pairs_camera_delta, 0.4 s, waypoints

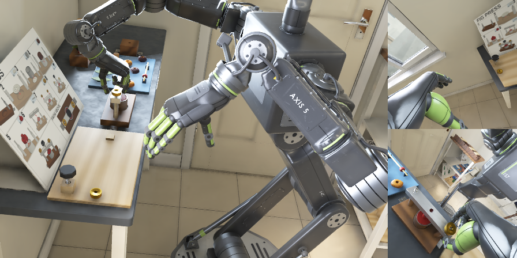R -241 -121 1348, -12 81 57, 96 -6 29, 21, tips 16 21 124, 15 72 126, 7 44 70, -9 40 61, -21 39 55. L -25 27 817, -13 82 56, 96 -5 28, 96, tips 15 12 123, 21 -106 124, 4 -106 125, -13 -107 122, -28 -104 102. Base. Camera 806, 13 -82 -56

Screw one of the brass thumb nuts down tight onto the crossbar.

R: position x=-1 y=-1 z=+0 rotation rx=+6.8 ry=-42.3 rz=-29.5 grip=+1 thumb thumb_x=+0 thumb_y=+1 thumb_z=+0 index index_x=+0 index_y=+0 index_z=+0 middle middle_x=-1 middle_y=+0 middle_z=+4 ring ring_x=+0 ring_y=+0 ring_z=+3 little little_x=+0 little_y=+0 little_z=+3 | L: position x=+1 y=+0 z=+0 rotation rx=-0.3 ry=+0.1 rz=-0.2 | base forward=+0 left=+0 turn_left=+0.0
